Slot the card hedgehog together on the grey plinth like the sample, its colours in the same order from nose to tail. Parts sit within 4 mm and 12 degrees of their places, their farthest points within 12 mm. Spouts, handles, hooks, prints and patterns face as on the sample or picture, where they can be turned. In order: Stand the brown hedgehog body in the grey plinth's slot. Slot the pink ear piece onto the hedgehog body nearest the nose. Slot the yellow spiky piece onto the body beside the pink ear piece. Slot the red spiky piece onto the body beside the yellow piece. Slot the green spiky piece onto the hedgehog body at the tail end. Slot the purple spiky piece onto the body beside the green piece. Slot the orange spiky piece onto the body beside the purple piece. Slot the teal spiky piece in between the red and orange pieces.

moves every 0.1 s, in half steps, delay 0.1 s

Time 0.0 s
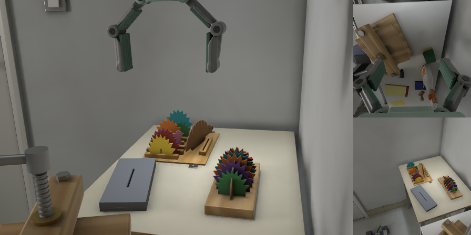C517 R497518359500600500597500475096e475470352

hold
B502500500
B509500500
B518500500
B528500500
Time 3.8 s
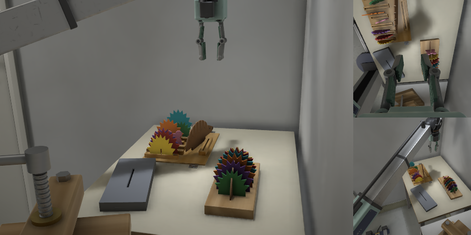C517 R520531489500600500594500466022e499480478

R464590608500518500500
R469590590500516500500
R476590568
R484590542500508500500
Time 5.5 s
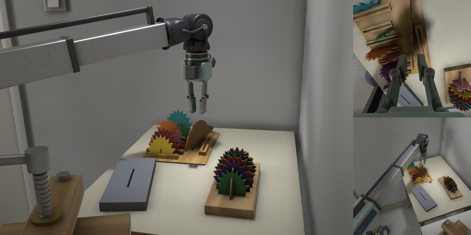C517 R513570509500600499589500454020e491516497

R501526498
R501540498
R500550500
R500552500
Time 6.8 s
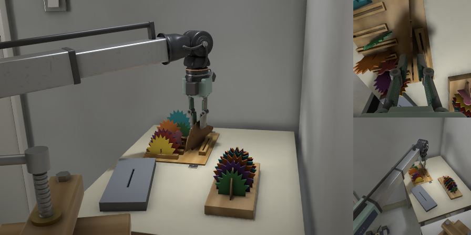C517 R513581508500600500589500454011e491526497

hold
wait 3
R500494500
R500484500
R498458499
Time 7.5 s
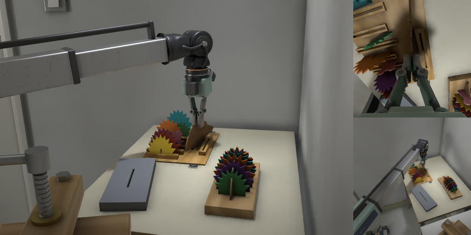C517 R513581509501600500589499454002e491526497

R498432496
R488410485499496502500
R478404468499492502500
R457418442500488500500
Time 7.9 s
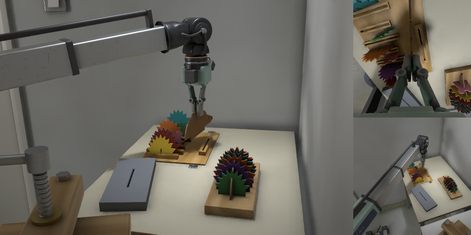C517 R512570507501600500589499455002e490518496

R439442418500482500500
R424468398500478500500
R418486389500476500500
R414494384500476500500
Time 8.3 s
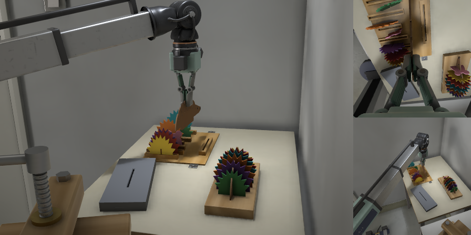C517 R503561495501600500593499464002e483509486

R413498382500476500500
R413500382499474502500
R413502382499474502500
R413506382499474502500
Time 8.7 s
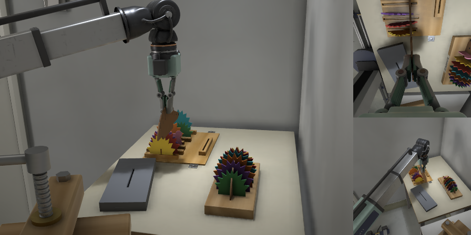C517 R490561476501600500597500477002e469509469

R412514383500476500500
R416532388500476500500
R424550398500478500500
R441564419500484500500
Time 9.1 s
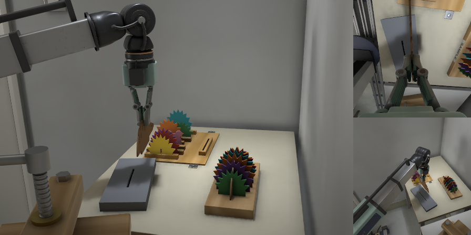C517 R477564458500600501600500490002e455511452

R459568443498488499500
R476556467
R490538486
R496520495
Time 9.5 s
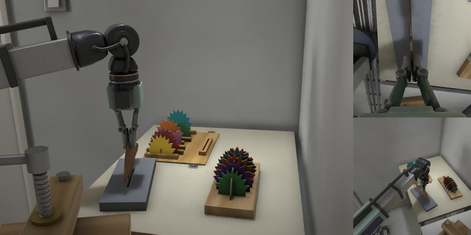C517 R471573449501600500600499497002e447520442

hold
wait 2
R500502500
R500504500
R498510499
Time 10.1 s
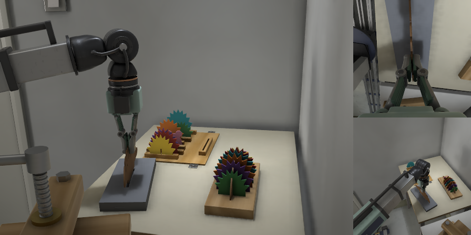C517 R470575448501600500600499497002e446522442

R498516499
R498522499
R500522500
R500518500
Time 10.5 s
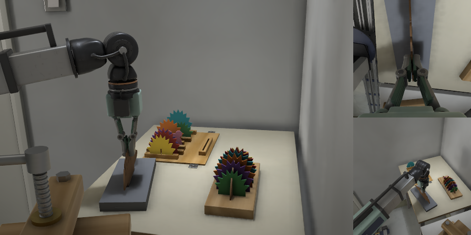C517 R470577448501600500600499497002e446524441

R500514500
hold
hold
hold
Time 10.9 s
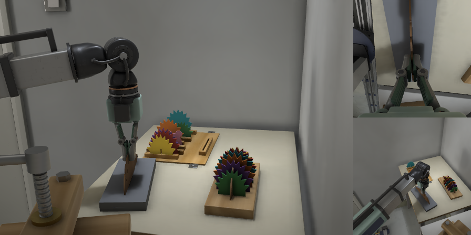C517 R470580448501600500600499497002e446526441

R500502500
R500504500499502502514
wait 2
R500502500500500500500
hold
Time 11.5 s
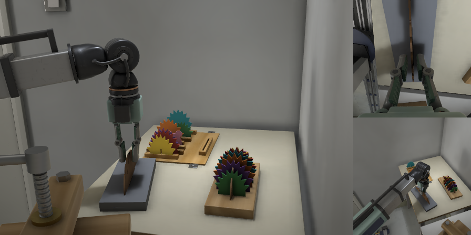C517 R470580448500600500600500496020e446526442

hold
hold
R502494501
R501484503500502500500
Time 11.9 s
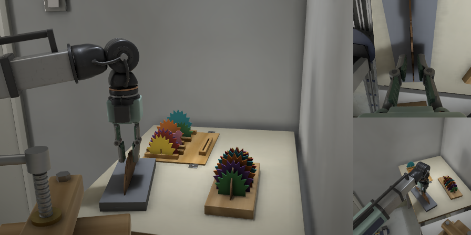C517 R470580448500600500600500496020e446526441

R503464509500506500500
R508450517500514500500
R517450533500524500500
R525460546500536500496
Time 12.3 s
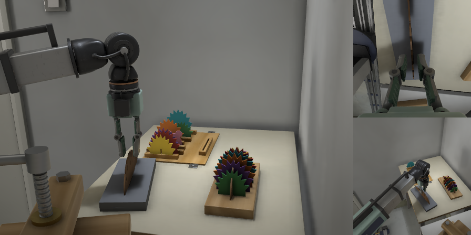C517 R470576449500600500600500494020e446522442

R530474556500544500500
R532488560500548500500
R533496563500550500500
R533498566502552501500
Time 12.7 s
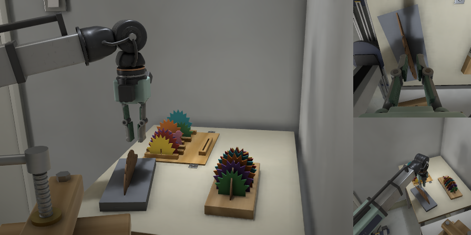C517 R474571457500600500596499473016e451518449

R533500566502552501500
R533500566502552501500
R533500566500552500500
R533500566500552500500
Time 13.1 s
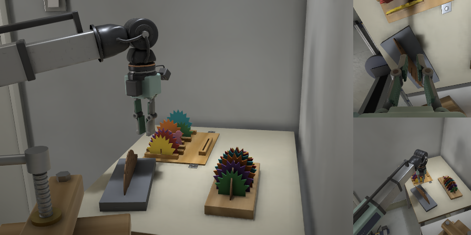C517 R480570467500600500585500447016e456517458

R533500566500552500500
R534500564500552500500
R533500566500552500500
R533500566501552498500
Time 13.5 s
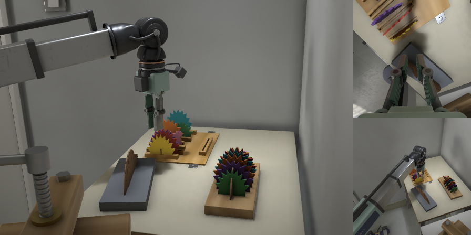C517 R485570477500600500567500425016e462517468

R533500566501552498500
R533500566500552500500
R533500566500552500500
R533500566500552500500
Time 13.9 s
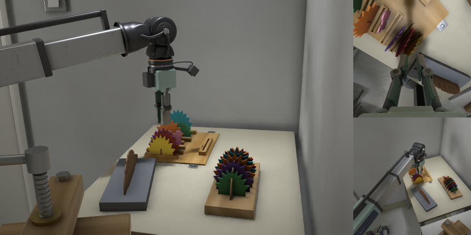C517 R490571488500600500543500410016e467517477

R534500564500552500500
R533500566500552500500
R533502563500548500500
R530504556501544498500
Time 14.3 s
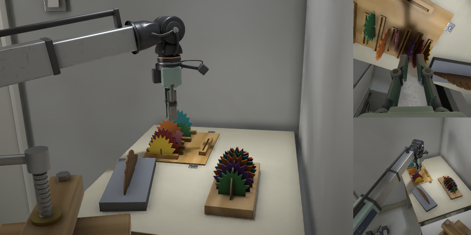C517 R495571498500600499516499401016e473517487

R522510543503534499500
R515514532503524499500
R508516517500514500500
R504514508
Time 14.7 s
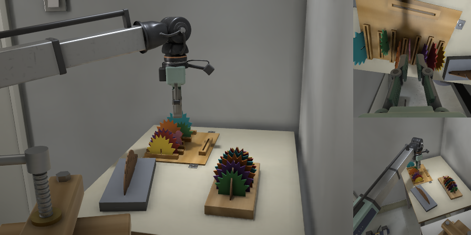C517 R499572506500600500495500400016e477518494

hold
hold
hold
hold
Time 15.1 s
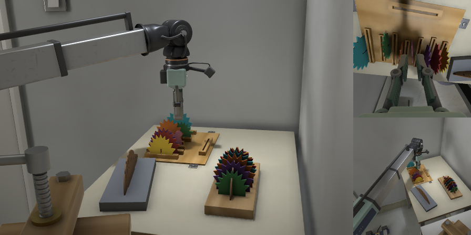C517 R499573507500600500492500400016e477519495

R500504500
R500508500
R498518499
R498528499
R498542499
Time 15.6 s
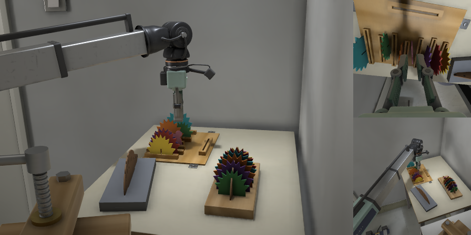C517 R499575507500600500492500400016e477520495

R500552500
R500554500
R500548500
R500534500
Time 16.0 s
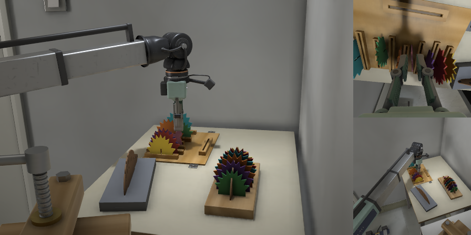C517 R499583507500600500492500400016e477527495

R500522500
hold
hold
hold
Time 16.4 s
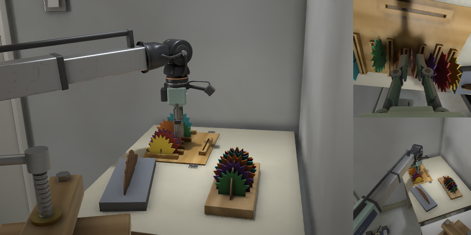C517 R499586507500600500492500400016e477531495

R500500500500500500484
hold
hold
hold
hold
